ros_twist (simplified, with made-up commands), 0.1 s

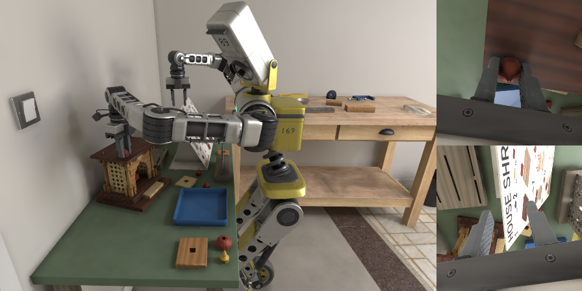R 370 -294 308, 0 0 -100, -99 -12 0, 42. L 519 91 221, 0 0 -100, -35 -94 0, 26. Base. Camera 167 999 633, 1 -92 -39, -100 -1 0

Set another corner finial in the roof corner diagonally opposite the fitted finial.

right_twist: {linear: {x: 0.000, y: 0.000, z: 0.000}, angular: {x: 0.00, y: 0.00, z: 0.00}}
right_gripper: {position: 0.042}
left_twist: {linear: {x: -0.009, y: 0.001, z: 0.000}, angular: {x: -0.06, y: -0.01, z: 2.10}}
left_gripper: {position: 0.041}
cmd_vel: {linear: {x: 0.000, y: 0.000}, angular: {z: 0.00}}
